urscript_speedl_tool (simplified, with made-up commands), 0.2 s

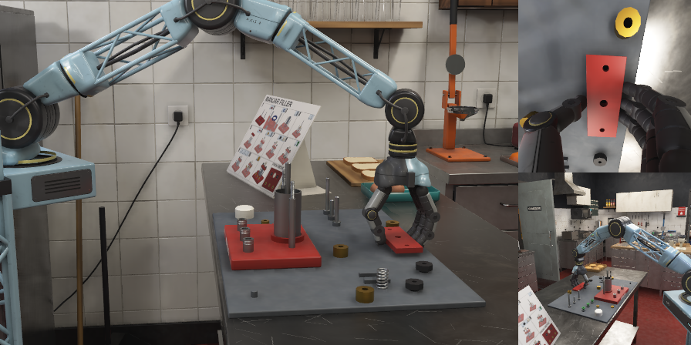R 307 428 1418, 0 100 0, 99 0 11, 55, tips 0 -42 176, 30 37 178, 0 37 179, -30 37 178. Base. Camera 465, 0 20 98, 100 0 0

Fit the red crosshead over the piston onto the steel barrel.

speedl(in_tool([0.000, 0.000, -0.006, 0.00, 0.00, 0.00]), a=5)
rq_move(191)
set_thumb([0.000, 0.100, -0.028])
set_index([0.000, -0.049, -0.013])
set_middle([0.000, -0.049, -0.014])
set_ring([0.000, -0.052, -0.016])
set_base([0.000, 0.000, 0.00])
